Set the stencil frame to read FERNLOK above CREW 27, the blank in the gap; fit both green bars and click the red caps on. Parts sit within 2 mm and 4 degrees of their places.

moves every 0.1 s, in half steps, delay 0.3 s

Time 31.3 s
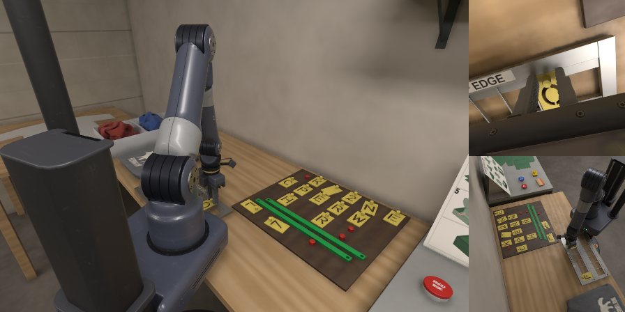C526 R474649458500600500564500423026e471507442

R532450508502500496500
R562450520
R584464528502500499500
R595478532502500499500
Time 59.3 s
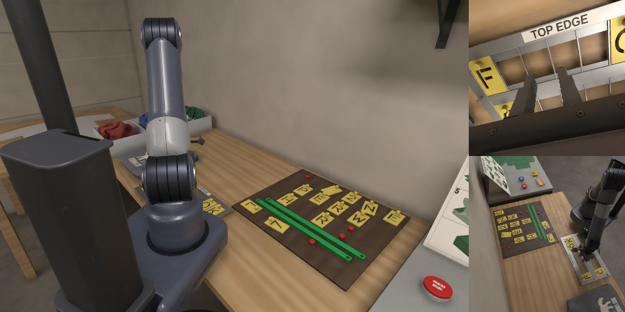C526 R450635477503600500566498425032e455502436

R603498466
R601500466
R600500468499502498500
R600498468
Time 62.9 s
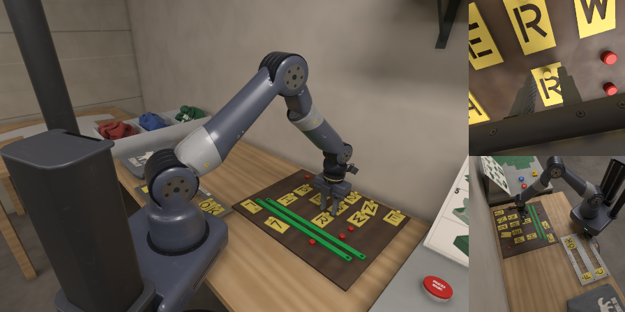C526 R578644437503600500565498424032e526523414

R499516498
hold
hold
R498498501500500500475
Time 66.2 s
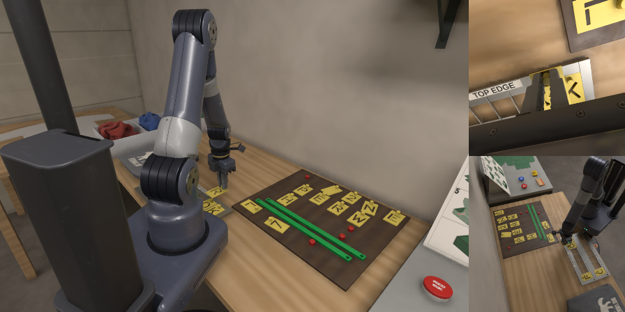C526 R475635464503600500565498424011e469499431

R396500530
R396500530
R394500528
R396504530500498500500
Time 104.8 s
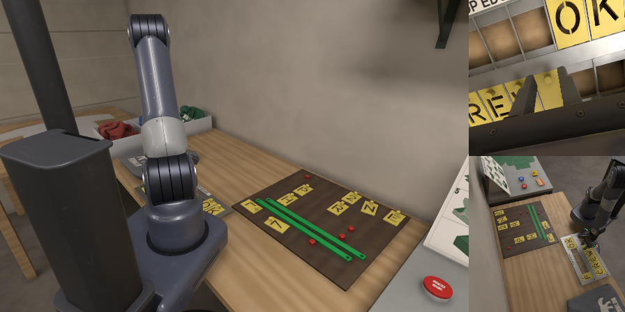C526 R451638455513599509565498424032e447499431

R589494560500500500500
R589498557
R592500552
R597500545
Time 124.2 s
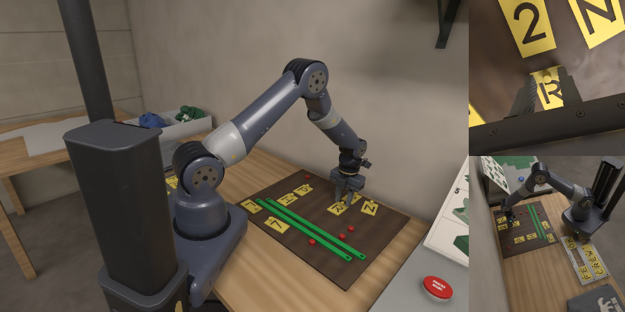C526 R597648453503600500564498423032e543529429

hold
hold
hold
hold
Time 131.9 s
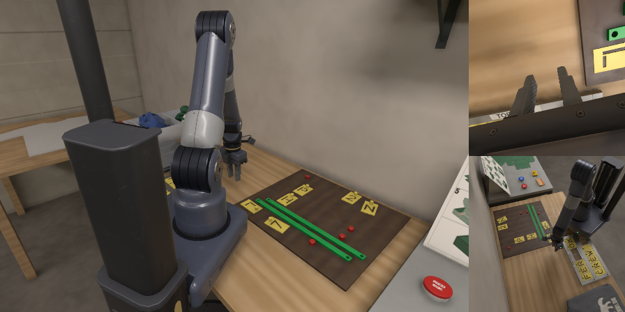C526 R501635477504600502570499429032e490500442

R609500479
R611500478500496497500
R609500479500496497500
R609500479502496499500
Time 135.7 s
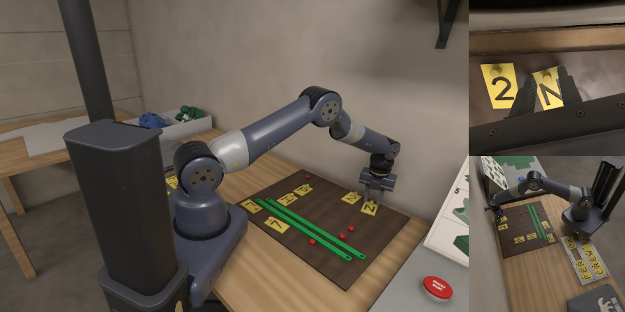C526 R625648455506600506581499442032e554547426

hold
hold
hold
hold
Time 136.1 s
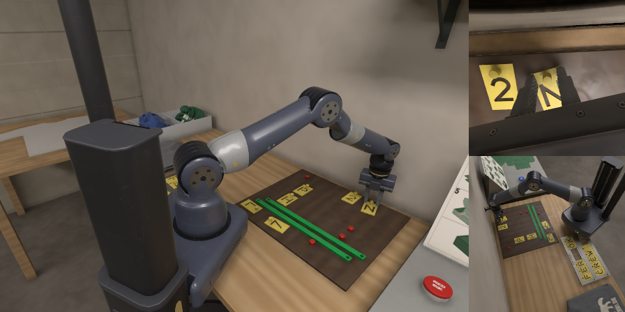C526 R625648455506600506581499442020e554547426

hold
R497488500
R497468500
R480452501
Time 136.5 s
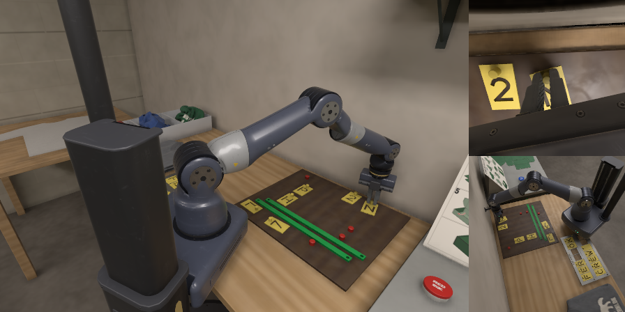C526 R625648455506600506581499442011e554547426

R448446506500502500500
R419452511
R402468512500504500500
R396484514498504501500
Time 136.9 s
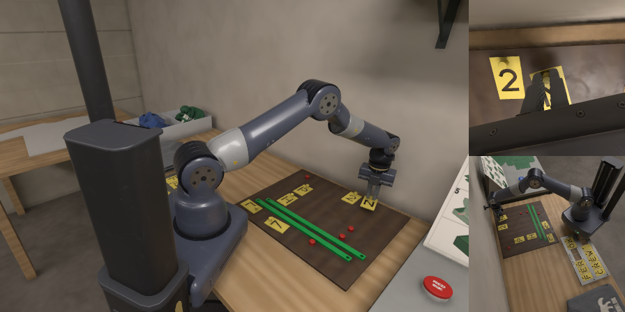C526 R620639455507600507581498441011e549537425

R396492514498504501500
R393496514500504500500
R392496512501504502500
R395498513501504502500
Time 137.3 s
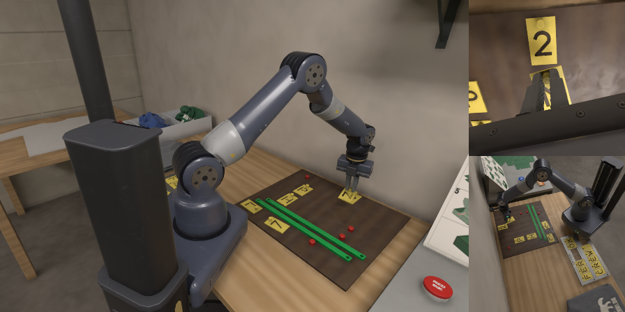C526 R595635459507600506579498439011e538521427

R393500514500506500500
R393498514498506501500
R396498514
R393498514501504502500
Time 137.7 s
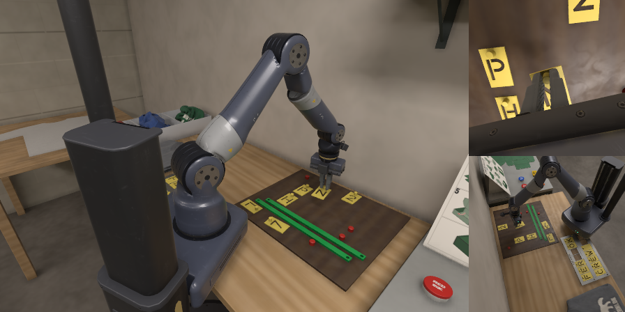C526 R575635461508600506577498436011e526511430

R393498514
R398498513500504500500
R395500513500506500500
R393500514
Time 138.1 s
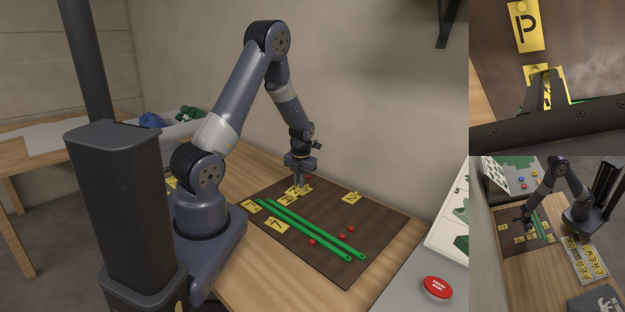C526 R549635465508600506575498434011e515504432

R395500513500504503500
R396498514500504503500
R396498514500504500500
R395500513500504500500
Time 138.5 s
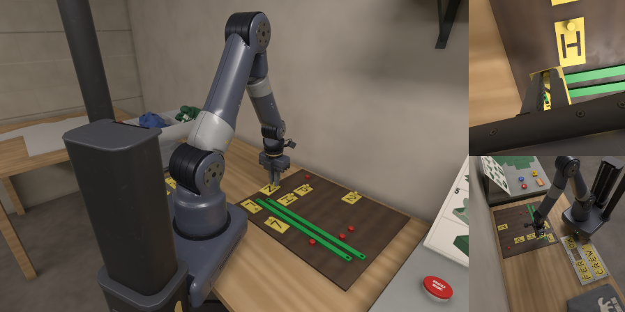C526 R528635467508600505572498431011e503500436

R395500513501504502500
R396498514501504502500
R396498514500506500500
R396500514
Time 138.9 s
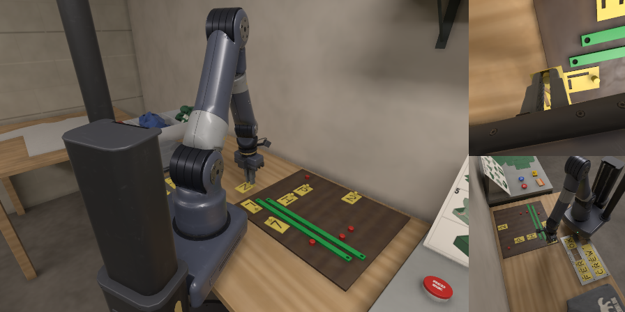C526 R505635470508600505570498429011e489498439

R394502515500504503500
R394504515500506503500
R396508514
R400518513501504502500
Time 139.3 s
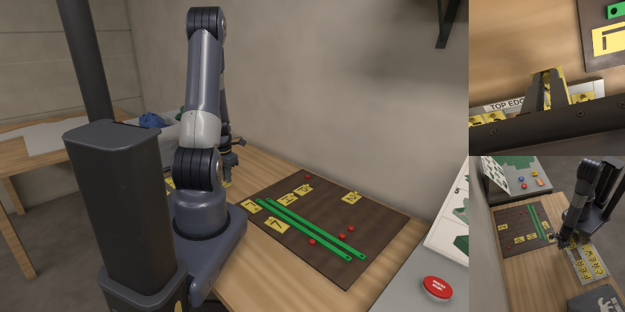C526 R482635473508600504568498426011e475498441

R409532514501504502500
R433542510
R470544504
R494532502
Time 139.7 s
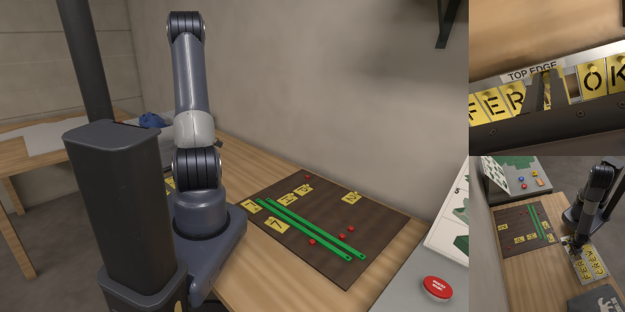C526 R460639476508600505565498424011e461502446

R501514502
R502502499500502500500
hold
hold
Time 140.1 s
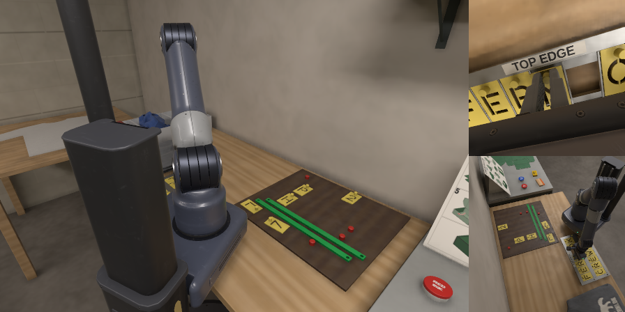C526 R456646477508600504565498424011e457507452

R500504500500500510500
R500508500502500519500
R506506498
R510502497
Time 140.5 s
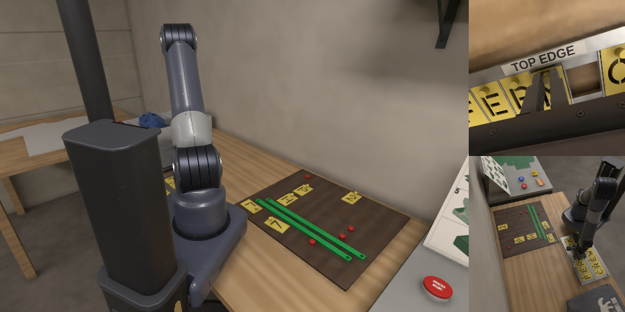C526 R455646477505600504564500424011e458507453

R506502498498500491500
R502504499497500484500
R500502497500500487500
hold
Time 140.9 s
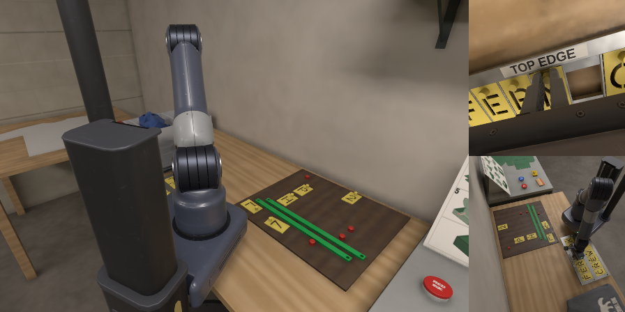C526 R456648477502600505564502424011e460508454

hold
hold
R502500499500500500515
hold
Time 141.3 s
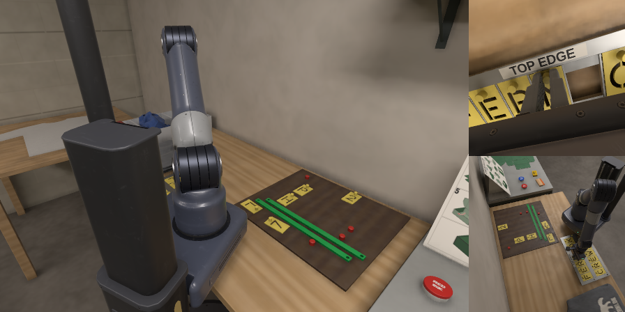C526 R456648477508600505564499424011e457508454

hold
hold
R502488499500500500506
R502468499
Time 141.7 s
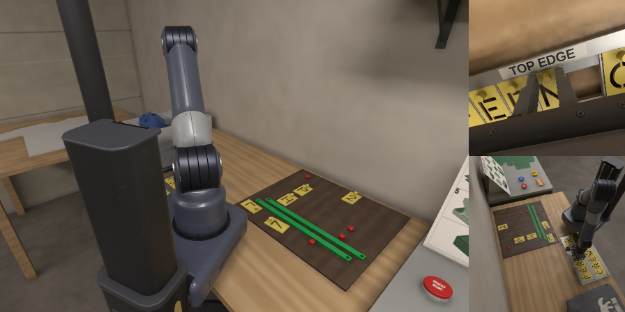C526 R456648477508600504564498423026e457508454

R512456493498510501500
R530454483498524501500
R544462475498532501500
R548474474500534500500
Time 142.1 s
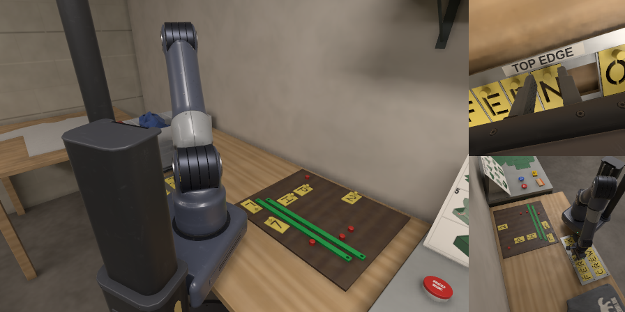C526 R457642476508600504562498422032e459504449

R548484474500536500500
R548490474498536501500
R550492473498538501500
R550494473500538500500
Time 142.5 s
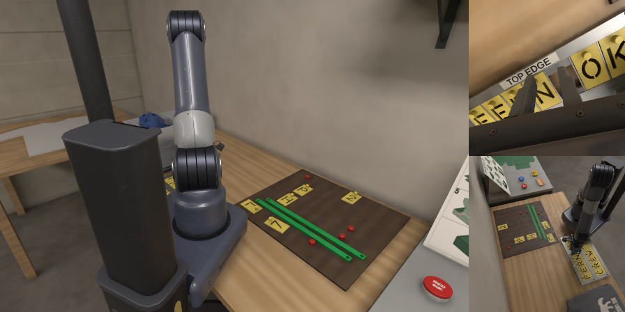C526 R467636471507600501540498408032e467499442

R547496473501536502500
R547498473501536502500
R548500474498536501500
R548500474498536501500
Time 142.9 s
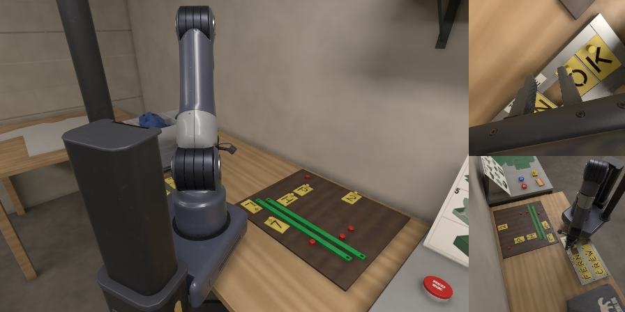C526 R478635465506600499512498401032e474497440

R548498474500536500500
R547498475500536500500
R547500475500536500500
R548502474501536502500
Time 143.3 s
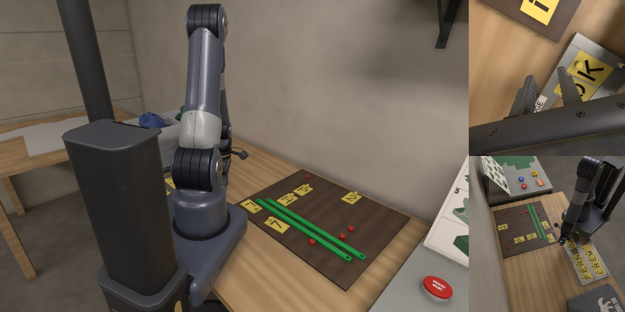C526 R488635460504600497484498401032e481496437

R550502473501536502500
R550504473500536500500
R548506474500536500500
R547508475500536500500
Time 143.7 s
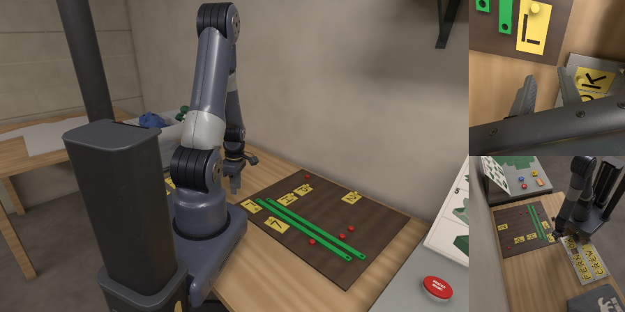C526 R499636455502600497458498409032e489496435

R546512474500536500500
R546520474500536500500
R538526480500528500500
R521532488502516499500
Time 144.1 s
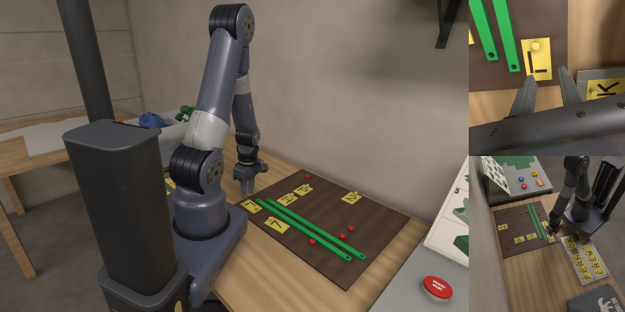C526 R510638449500600497434498425032e498498433

R509528495502508499500
R503514498
hold
hold
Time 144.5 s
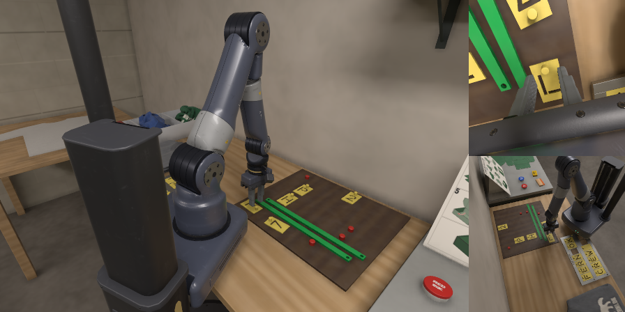C526 R515644446500600497424498436032e506502437

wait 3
R502500499
hold
R502500499
hold
hold
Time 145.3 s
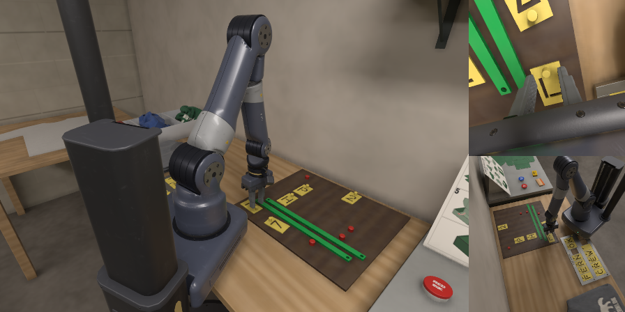C526 R516644446500600498424498436032e507503437

R500508497
R500518497
R502520499
R502518499
R500510497
hold
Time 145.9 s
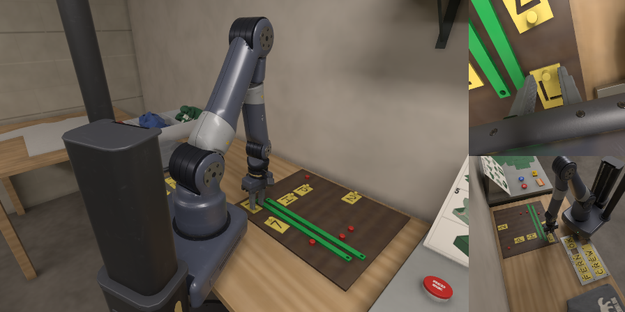C526 R516647446500600498424498436032e509505439

R499500498
R499500498500500500475
hold
hold
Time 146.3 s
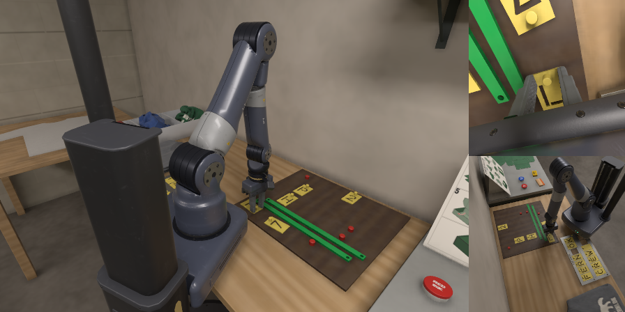C526 R516649446500600498424499436032e510507440

hold
hold
hold
R500496500
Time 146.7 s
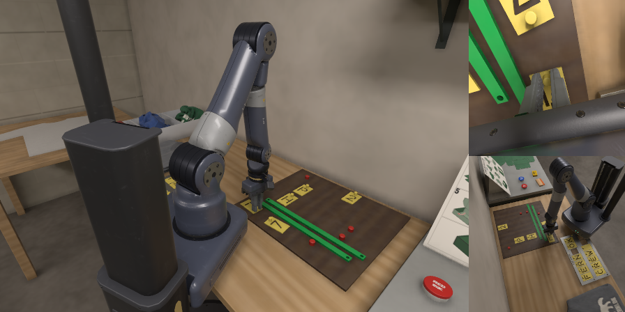C526 R516649446500600498424498436011e510507440

R500478500
R497458502500496500500
R483448508500486500500
R471448515500474500500
R465462520500466500500
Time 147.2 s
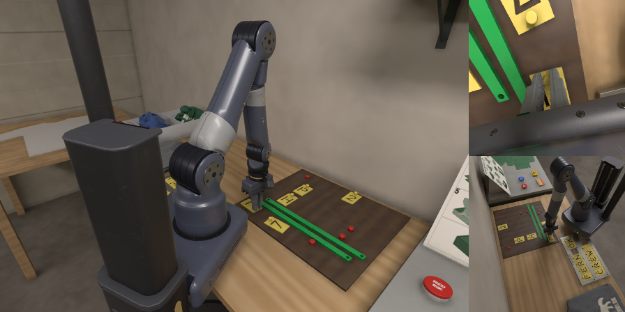C526 R516646446500600497424498435011e507503437

R462480523498462501500
R459492522500462503500
R459496522501462502500
R461498521500464500500
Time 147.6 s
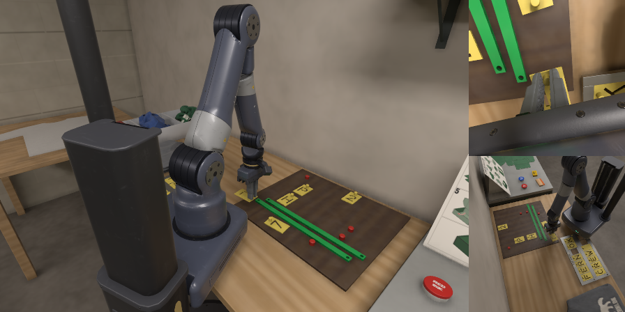C526 R509636450501600497439499421011e496496432

R459500522500464500500
R461500521501464502500
R459500520501462502500
R458498518501462502500
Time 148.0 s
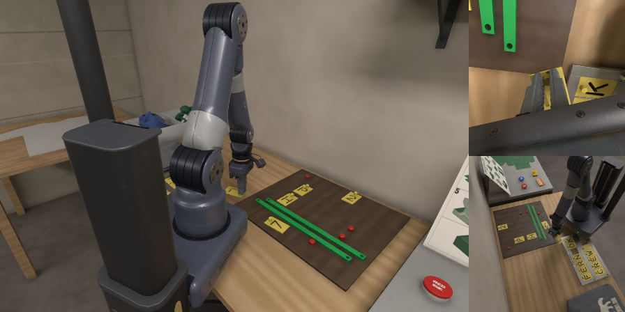C526 R500636455502600497464498407011e489496435

R458498518500462500500
R458500515500464500500
R457500514501464502500
R457500514501462502500
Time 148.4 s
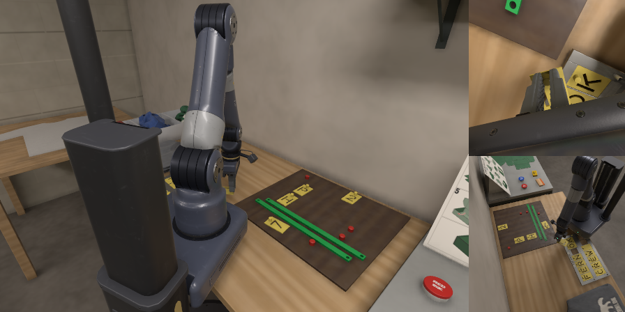C526 R491636459502600498493498400011e483496437

R456500515500462500500
R456500512500462500500
R456500512500462503500
R458504511500464503500
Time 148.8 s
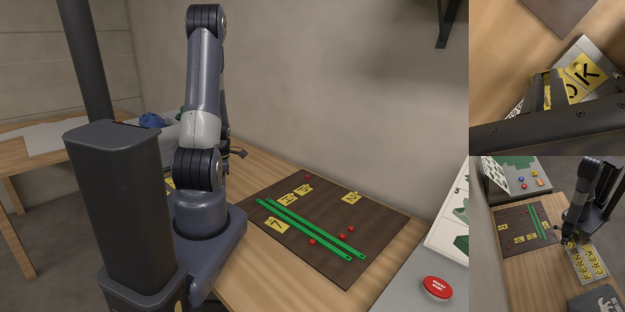C526 R481636462503600499521498402011e476497439

R456510509500464500500
R458522511500464500500
R462534510500468500500
R477542506501480502500
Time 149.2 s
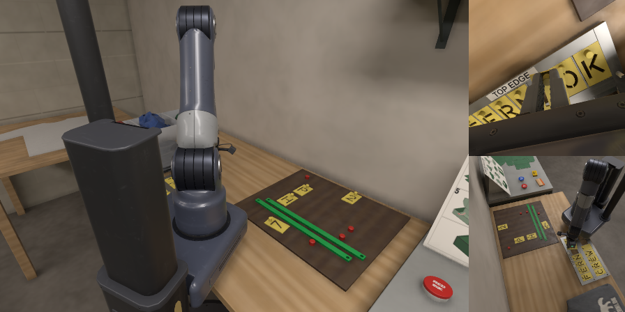C526 R471637465503600499548498412011e470498441

R491540502501492502500
R500524500
hold
hold
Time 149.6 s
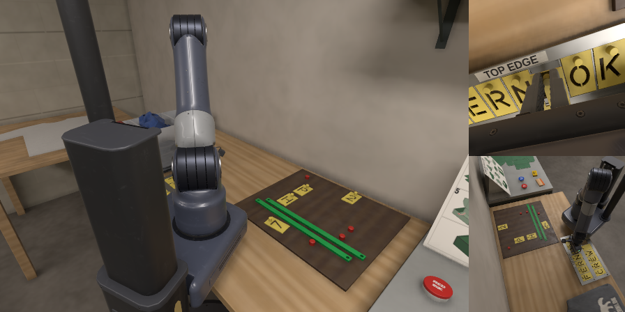C526 R464644467503600500565498424011e465504451

hold
hold
hold
R503498498
hold
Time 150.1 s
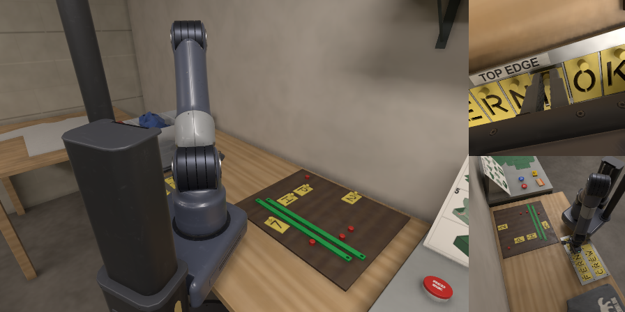C526 R464646467503600500565498424011e465505452

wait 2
R500500500500498500500
R501502502500496503500
R500506500502496509500
R500506500504498515500
R504504499503500510500
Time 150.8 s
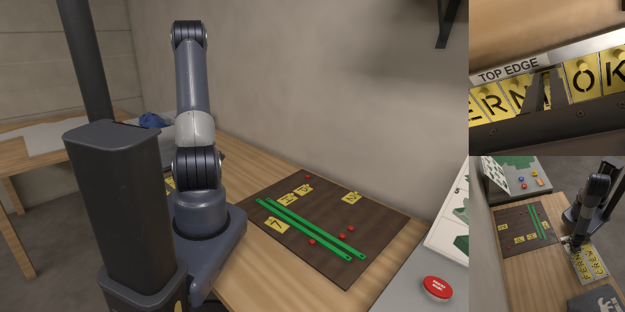C526 R464646467503600500565498424011e466505452

R509502498501500502500
R506504498498500491500
R503504498496500485500
R503504498497500490500
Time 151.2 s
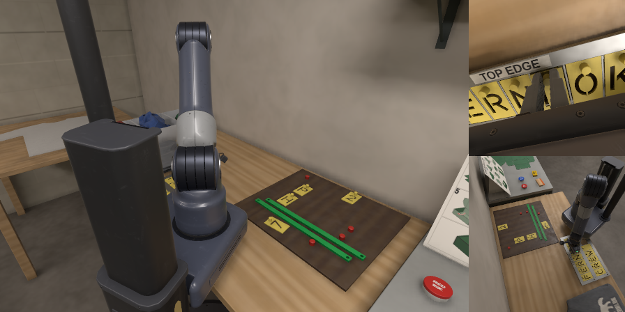C526 R465648468496600502566504425011e469506453

hold
hold
R503500498500500500515
hold
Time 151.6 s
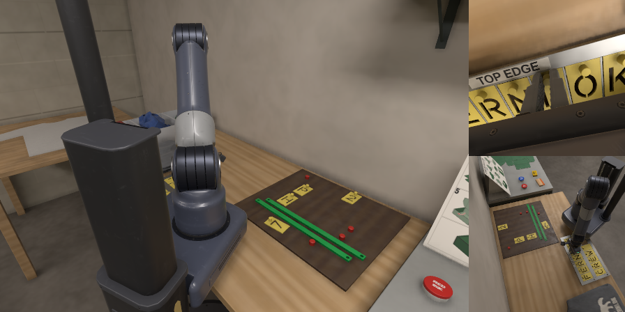C526 R465648468502600500566498425011e466507454

hold
hold
R500494497500500500506
R502478499
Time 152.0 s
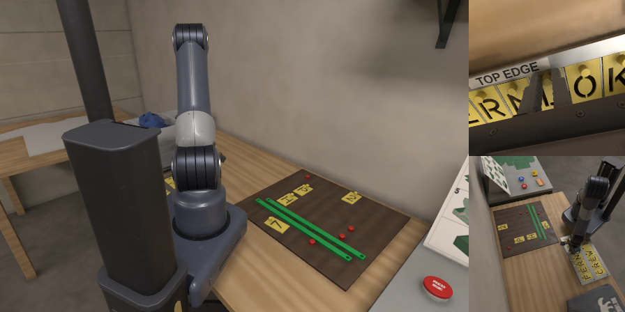C526 R465649467502600500566499425025e466507454

R507460499502500499500
R536450500
R568448499
R591460499502502499500
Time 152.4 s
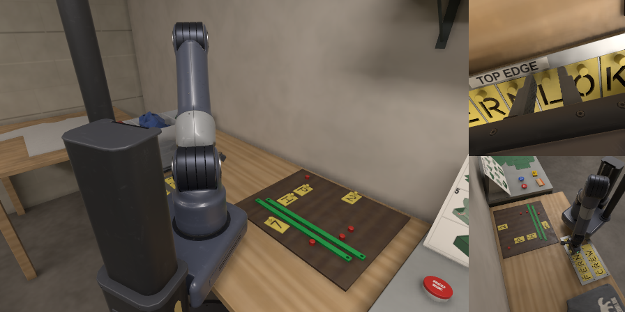C526 R465645468502600500566498425032e467503449

R604478499
R607490499
R608496501
R608500501500500497500
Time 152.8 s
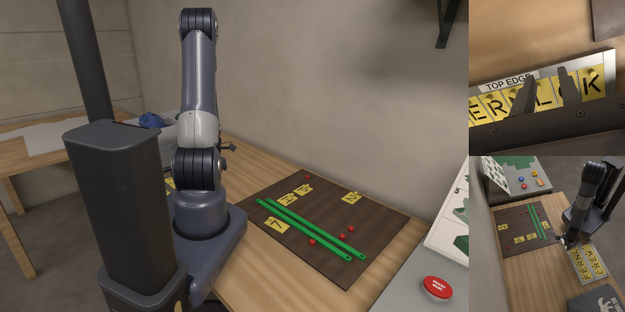C526 R481636468503600501566499425032e479497440

R610500499
R610500499500500497500
R608502501
R610502499
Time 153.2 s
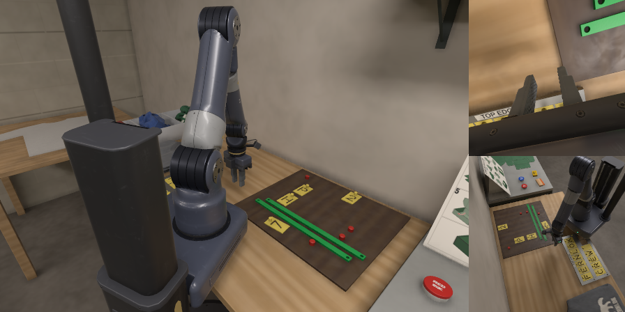C526 R508635468504600501566499425032e492498438

R610502499502502499500
R608500501
R608500501500500497500
R608500501502500496500
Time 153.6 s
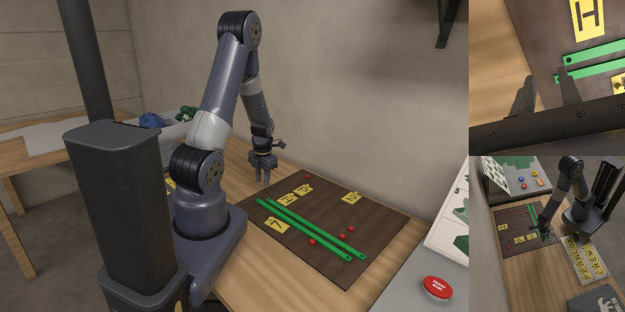C526 R529635468504600502566499425032e505502437

R607500499
R607500499
R607500499
R605500500500500497500
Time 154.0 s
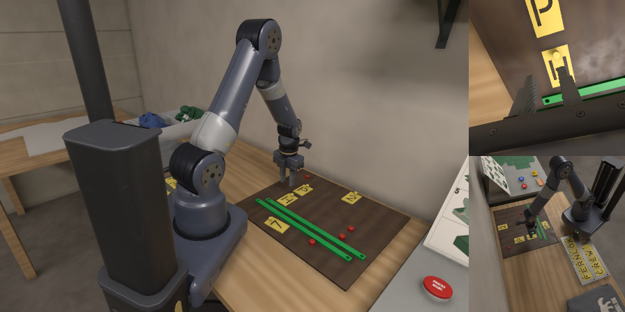C526 R552635469505600503565499424032e517507435

R605500500
R608500501
R607500499502502499500
R604504499503502498500
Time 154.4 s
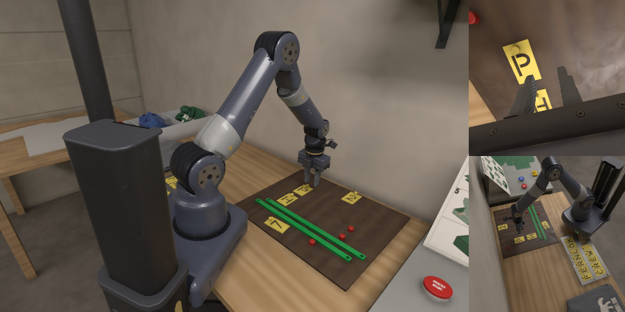C526 R576635469506600503565498424032e528515434

R605508500
R598518501500500497500
R588528501500500497500
R558534499
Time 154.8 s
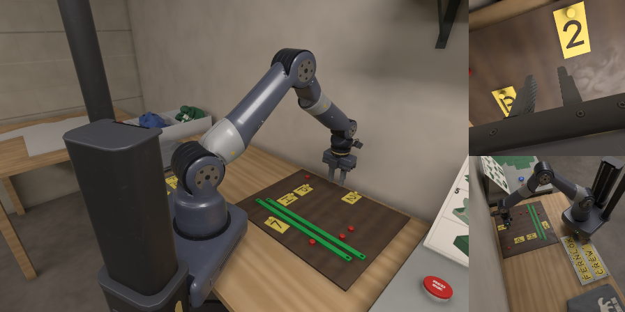C526 R600636469507600504565499424032e540528433

R524534498
R506520501
hold
hold
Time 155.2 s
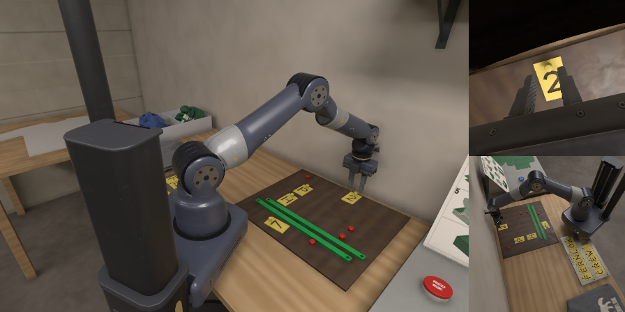C526 R616642469507600504565498424032e548542434

hold
R499498498
hold
hold
R496498498
